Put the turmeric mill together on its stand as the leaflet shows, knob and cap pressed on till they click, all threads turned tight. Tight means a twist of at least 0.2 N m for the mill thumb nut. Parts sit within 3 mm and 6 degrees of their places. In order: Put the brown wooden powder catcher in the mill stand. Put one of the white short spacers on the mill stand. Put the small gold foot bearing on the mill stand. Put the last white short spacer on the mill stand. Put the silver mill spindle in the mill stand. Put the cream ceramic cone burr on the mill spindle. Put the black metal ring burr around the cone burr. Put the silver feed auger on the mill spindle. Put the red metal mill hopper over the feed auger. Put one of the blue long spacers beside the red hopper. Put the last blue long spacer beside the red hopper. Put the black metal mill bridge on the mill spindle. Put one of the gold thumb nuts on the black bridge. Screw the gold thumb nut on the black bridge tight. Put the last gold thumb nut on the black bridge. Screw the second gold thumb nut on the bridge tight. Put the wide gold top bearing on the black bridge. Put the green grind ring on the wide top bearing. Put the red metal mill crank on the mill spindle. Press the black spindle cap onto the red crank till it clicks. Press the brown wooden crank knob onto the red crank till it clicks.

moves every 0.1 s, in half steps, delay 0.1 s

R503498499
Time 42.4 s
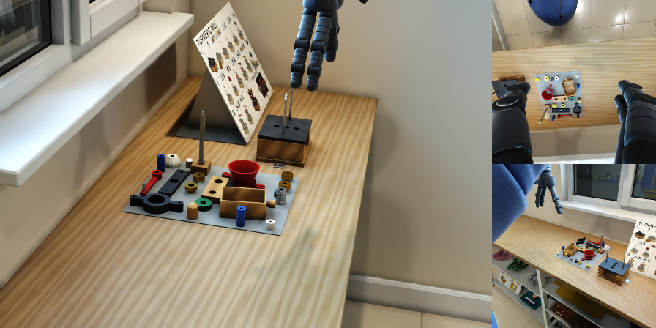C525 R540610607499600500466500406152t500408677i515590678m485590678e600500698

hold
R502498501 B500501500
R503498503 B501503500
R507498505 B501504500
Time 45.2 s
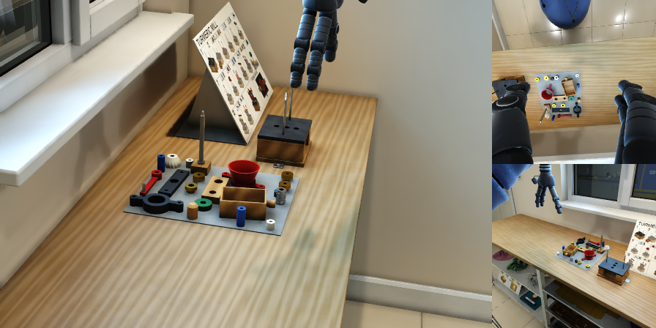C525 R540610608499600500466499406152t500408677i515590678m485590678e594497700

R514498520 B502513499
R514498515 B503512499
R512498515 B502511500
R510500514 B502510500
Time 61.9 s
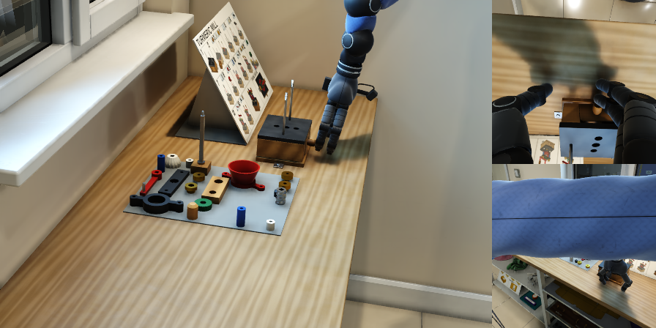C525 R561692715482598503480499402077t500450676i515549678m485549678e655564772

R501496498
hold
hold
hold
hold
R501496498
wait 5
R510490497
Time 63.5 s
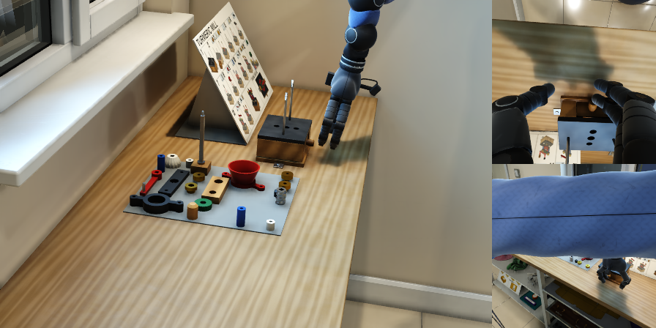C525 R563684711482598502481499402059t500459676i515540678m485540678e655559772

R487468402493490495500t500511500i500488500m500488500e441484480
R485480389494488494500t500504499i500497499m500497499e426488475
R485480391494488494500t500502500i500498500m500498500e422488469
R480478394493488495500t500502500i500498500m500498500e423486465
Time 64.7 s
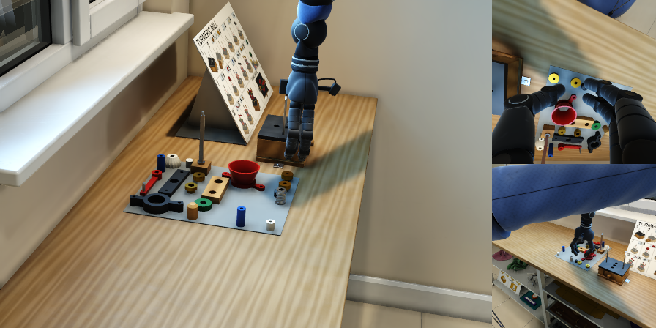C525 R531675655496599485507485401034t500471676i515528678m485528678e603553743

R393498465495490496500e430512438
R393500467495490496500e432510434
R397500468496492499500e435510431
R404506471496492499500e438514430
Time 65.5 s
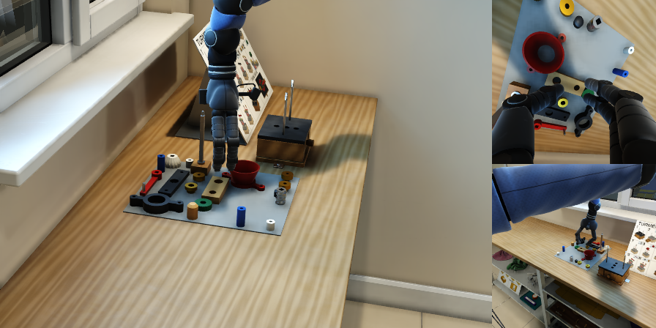C525 R495680645504598479516479404036t500470676i515528678m485529678e580558718

hold
hold
hold
hold
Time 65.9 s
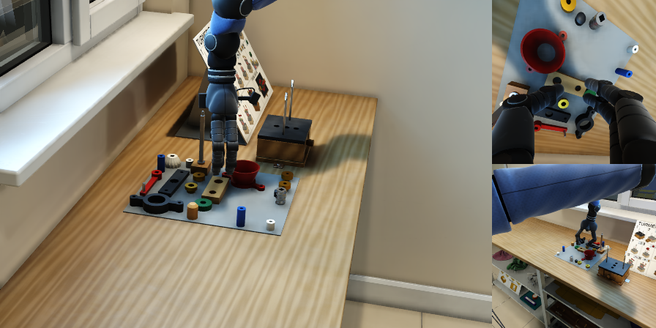C525 R495680644503598479517479404036t500470676i515528678m485529678e579558718

hold
hold
R503510497
R503522497
R503530499
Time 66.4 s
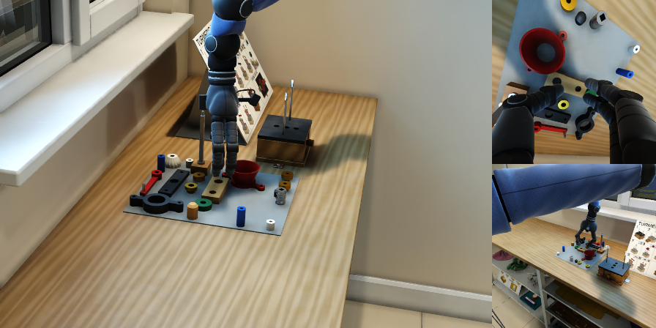C525 R496683644503598479517479404036t500470676i515528678m485529678e579560718

R500530500
R501530498
R501524496
R503514497
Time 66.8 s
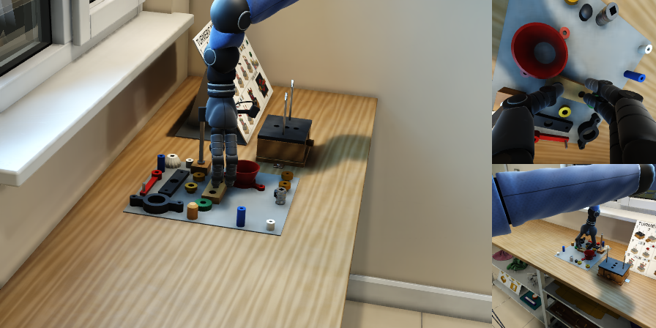C525 R496690645504598479517479404036t500470676i515528678m485529678e578564718

R507508498
R512502496
R519500494498500499500
R525500494e509500511
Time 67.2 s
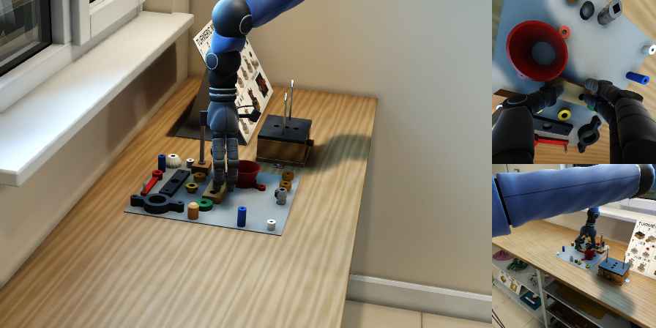C525 R497690644503598479517479404036t500470676i515528678m485529678e579565719

R532502494e509500511
R532500492e510504514
R530500491t500499501e508508513
R523500493
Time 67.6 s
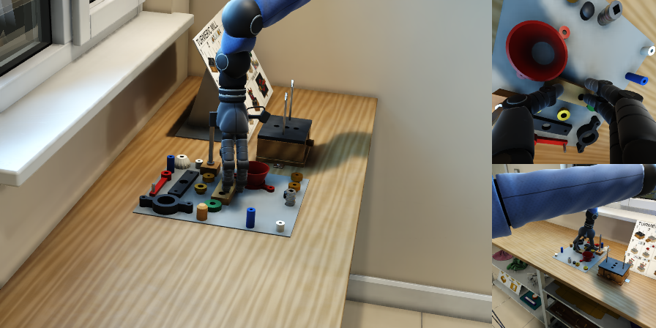C525 R503690643503598479517479404036t500470676i515528678m485529678e581564722

R516498495
R510490497
R503476497
R503458499t500501500
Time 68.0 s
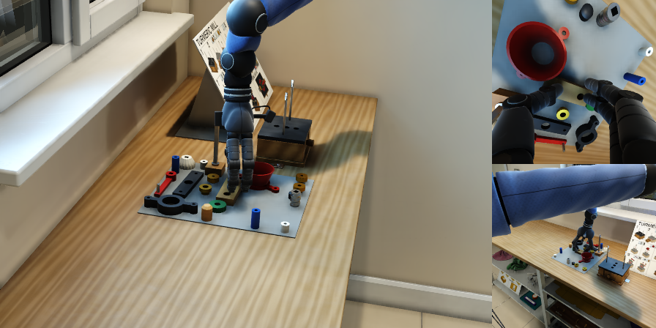C525 R504688643503598478517478404037t500469677i515528678m485529678e582563723

R503446497
R503450497
R503466497
R503482497
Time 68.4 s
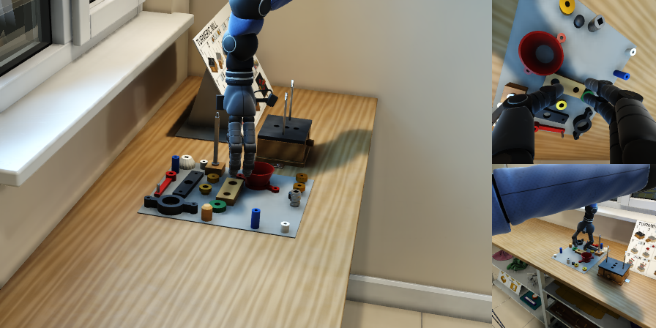C525 R505679643503598478517478404036t500470677i515528678m485529678e584558724

hold
hold
R501498498
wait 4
R506496487502500501500t500506500i500495500m500495500
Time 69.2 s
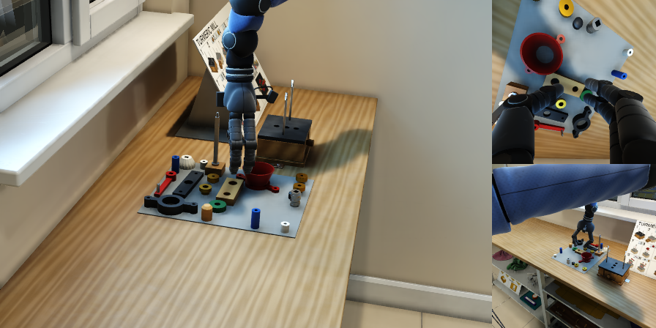C525 R505678643504598478517478404036t500470677i515528678m485529678e584558724

R517496476506498502500
R531496454508494503500t500506500i500495500m500495500e485488476
R544496435510490501500t500502500i500499500m500499500
R555498422514488503500t500505498i500496499m500496499
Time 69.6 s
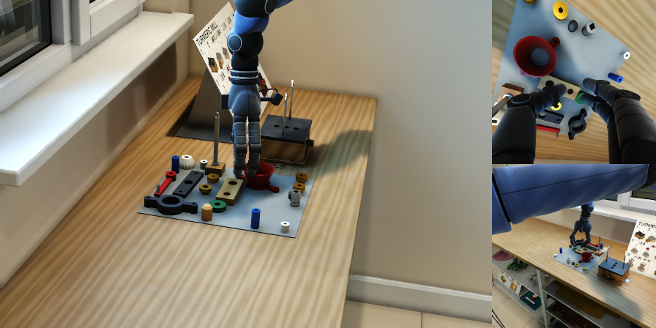C525 R510678636503598482520482404025t500476677i515524678m485524678e581555720

R559496415516488503500t500501500i500498500m500497500
R562500413516488503500t500504499i500497499m500497499e461484436
R560500413514488503500t500506499i500496499m500496499
R555506420514490503500t500499500i500499500m500500501
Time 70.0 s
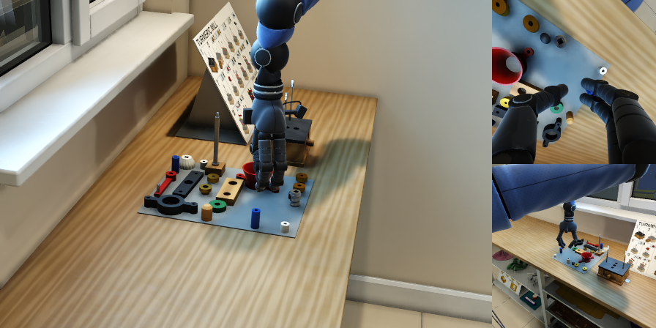C525 R522678618501600494529494405020t500479676i515521678m485521678e573551707

R546514433512492502500i500501501m500501501
R529522459506494502500
R514524484
R503514497
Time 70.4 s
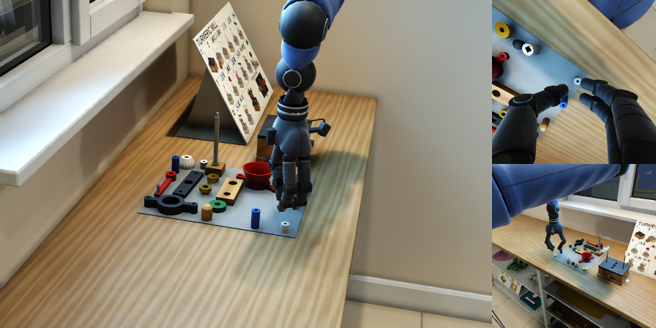C525 R530682607499600500534501406021t500478676i515521678m485521678e569553698

hold
hold
hold
hold
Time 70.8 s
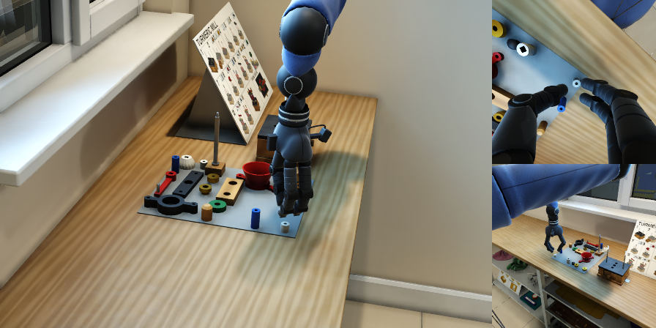C525 R530684607499600500534500406021t500478676i515521678m485521678e568554698

hold
hold
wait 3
R501510496
R501524496e493514489
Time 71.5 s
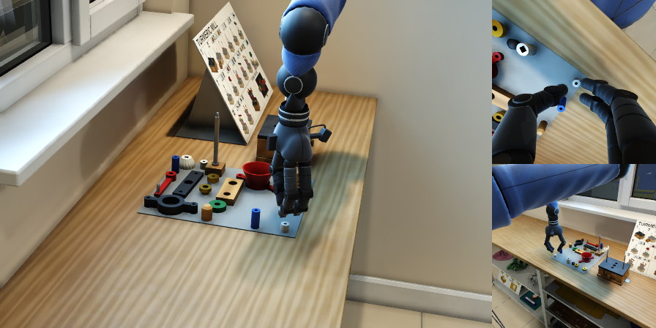C525 R530684607499600500534500406021t500478676i515521678m485521678e568555698

R503534497e494520494
R501536496
R503536499
R500526500
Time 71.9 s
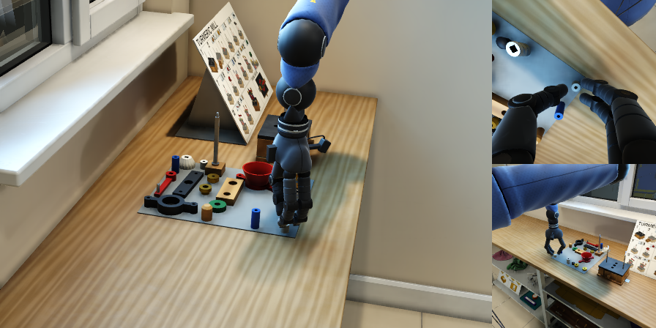C525 R530692607500600500534500406021t500478676i515521678m485521678e567559697

R501512498
hold
hold
Rt500503500i500495500m500495500
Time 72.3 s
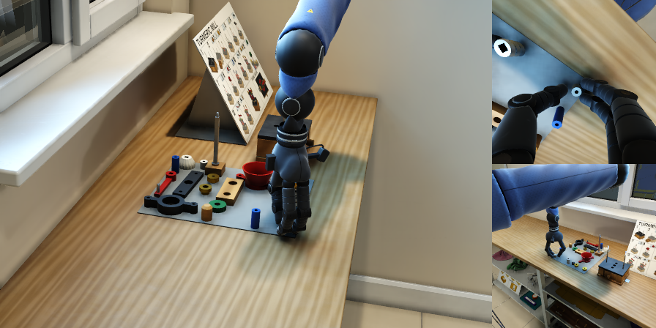C525 R530694607499600500534500406021t500478676i515521678m485521678e567561697

Rt500504500
Ri500494500m500494500
Rt500504501i500494500m500494500
Rt500504501i500494500m500494500
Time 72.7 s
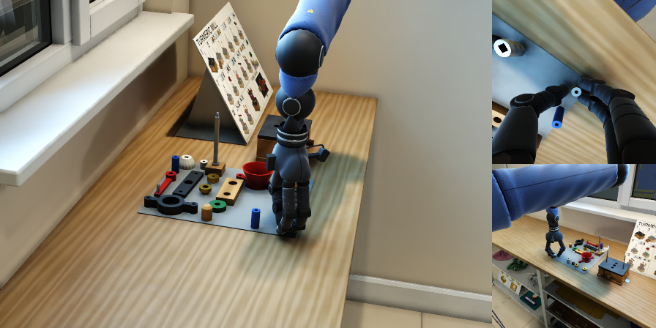C525 R530694607499600500534500406012t500481676i515516678m485516678e567561697

Rt500505500i500494500m500494500
Rt500503500i500494500m500494500
Rt500503499i500498499m500498499
Rt500506498i500496498m500497498
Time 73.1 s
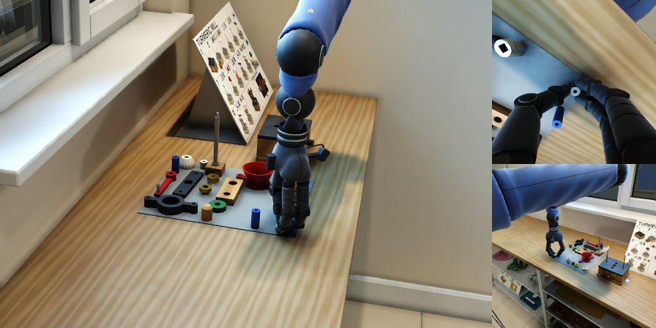C525 R530694607499600500534500406006t500483678i515511679m485511679e567560697

Rt500509496i500495497m500495497
Rt500509496i500494497
Rt500509496i500494497m500493497
hold
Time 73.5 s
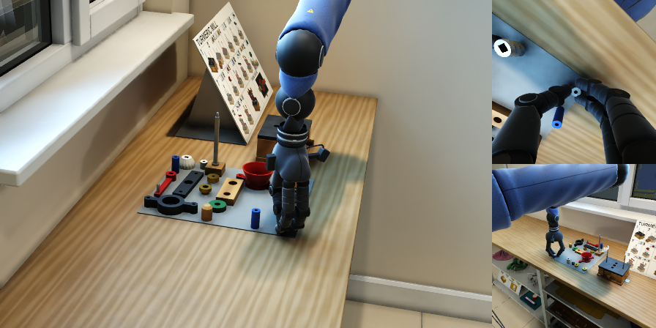C525 R530694607499600500534500406003t500485676i515511678m485512678e567561697

Rt500508497i500494498
hold
R501496498
R501484498
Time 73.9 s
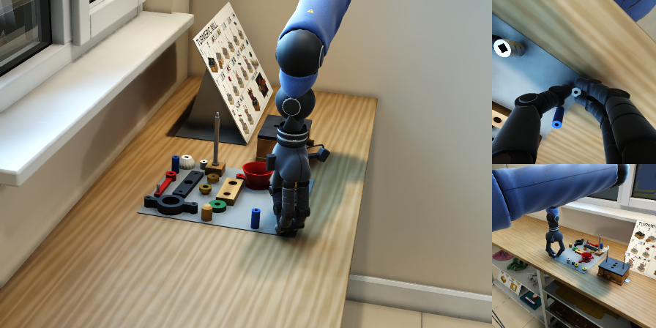C525 R530694607499600500534500406003t500485676i515510678m485511678e567561697

R502468501501498498500
R502448518501494498500
R503432539500490500500
R504424563500484500500e539442554
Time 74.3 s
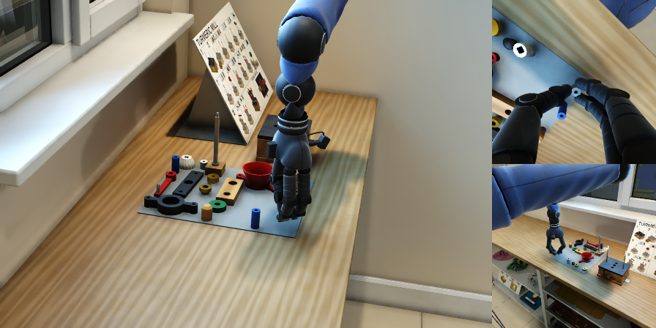C525 R530684611500600500538500407003t500485676i515510678m485511678e570554702

R505426578501480498500e547438561
R504428582501478498500e553444567
R505430582499478497500e556448564
R505428584499478497500
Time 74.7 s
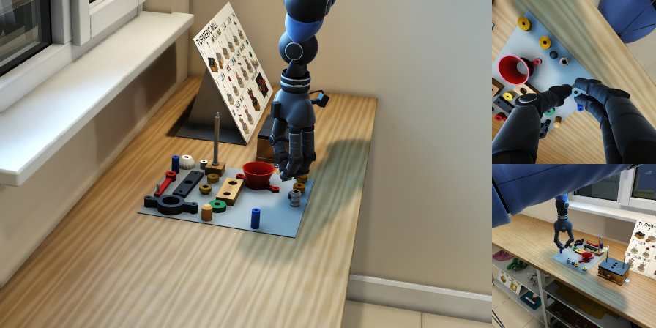C525 R531669629500600499552499415003t500485676i515510678m485511678e581540715

R505428584501478498500
R504434586501476498500
R505438589501476498500e563458551
R504442592500476500500e565460550
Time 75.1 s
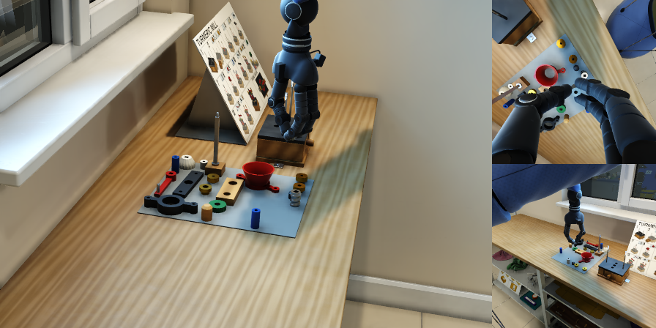C525 R532655648501600499566498425003t500485676i515510678m485511678e595530728

R505446595500474500500e566466548
R507454597501474498500
R506462599501474498500
R505472603501472498500
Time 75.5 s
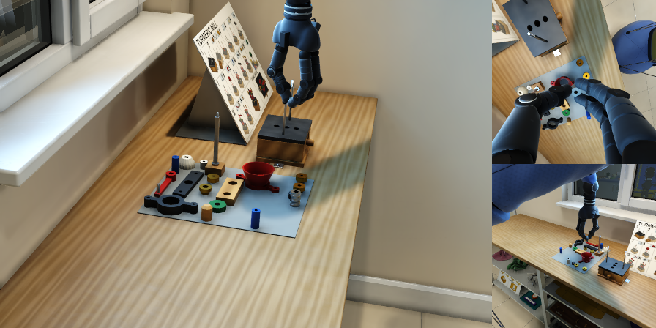C525 R533645670501600498580498440003t500485676i515510678m485511678e610524739

R506482606501472498500e555490538
R506490606501472498500e548492532
R507496608503472499500e548500533
R508502606503472499500e544506532
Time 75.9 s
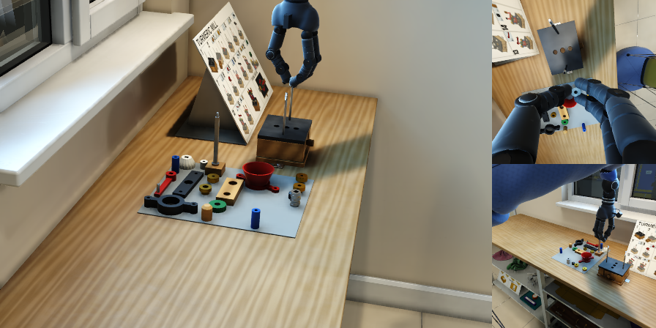C525 R534643694503600498591497458003t500485676i515510678m485511678e622522747

R506504606500470500500e538506526
R506506599500472500500e533506522
R505506589502476501500e526506517
R503510558503484499500
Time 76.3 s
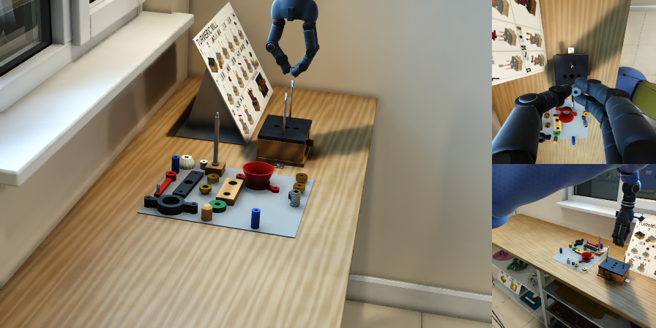C525 R535645716504600498597496478003t500485676i515510678m485511678e630523752

R503514528503492499500
R502512507i500495498m500492497
hold
R501496496
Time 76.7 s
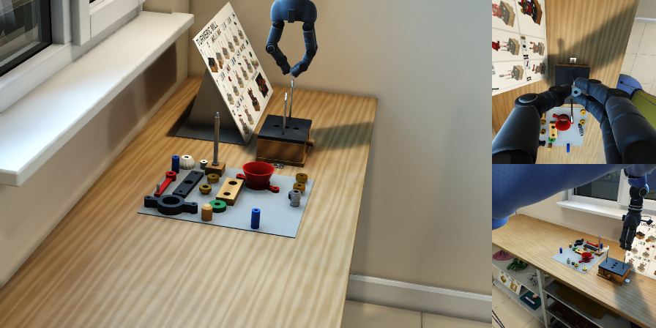C525 R536648720504600499598495481003t500485676i515510678m485511678e630524752

hold
hold
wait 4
R501504496
R501512496
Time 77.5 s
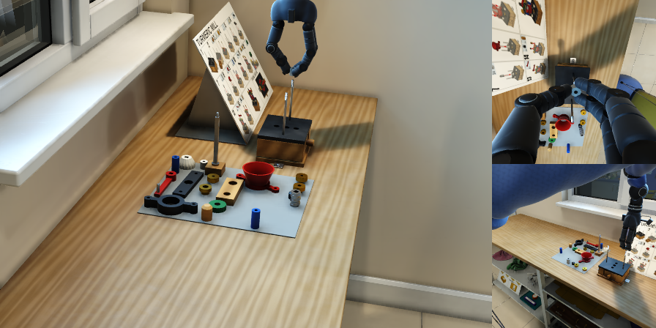C525 R536647720504600499598496481003t500485676i515510678m485511678e630524752

R501516496
R501514496498500499500
R501510496
R501508498
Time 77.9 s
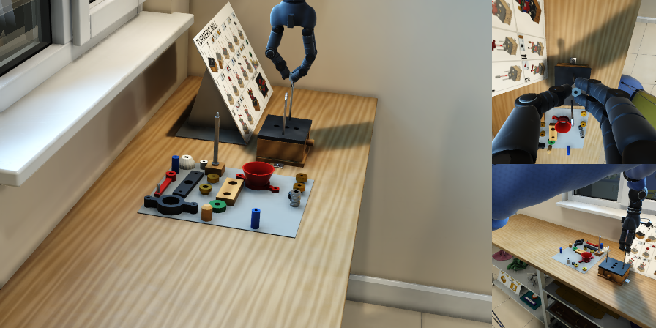C525 R536651720505600499598495481003t500486676i515510678m485511678e629527753

R501504498
hold
hold
R501504496
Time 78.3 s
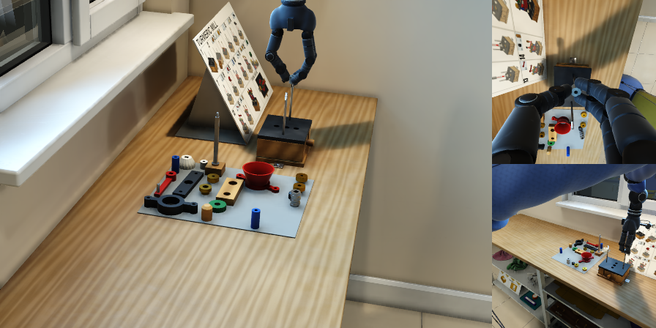C525 R536652720505600499598495481003t500486676i515510678m485511678e629527753

R501514496
R501518498
R501516498
hold
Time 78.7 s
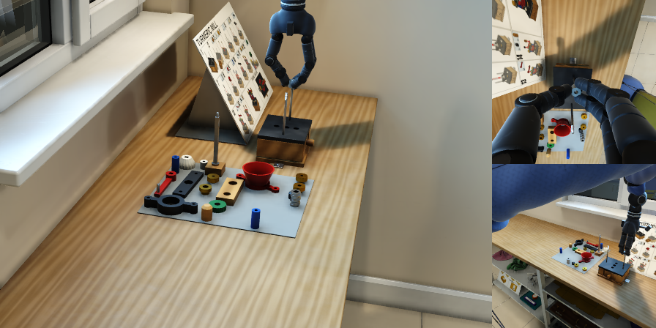C525 R536656720505600498598495481003t500486676i515510678m485511678e628529753

R501500496
hold
hold
R501506498
R501518498
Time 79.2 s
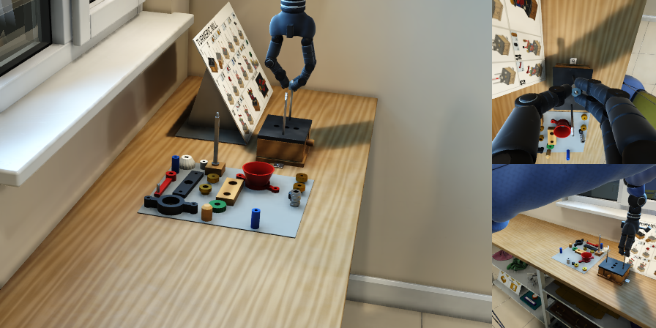C525 R536657720505600499598495481003t500486676i515510678m485511678e628530753

R501534498
R501546498e487544508
R501554496e487558513
R501554498m500491496e490556511
